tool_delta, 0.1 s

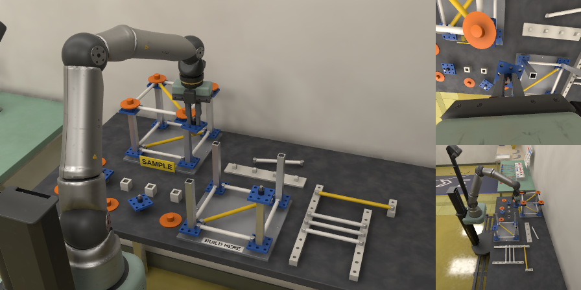R -87 783 1368, 0 100 1, 98 0 -19, 15. Base. Camera 1032, -1 54 84, 100 2 0

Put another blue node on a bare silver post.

R490549485500500495485
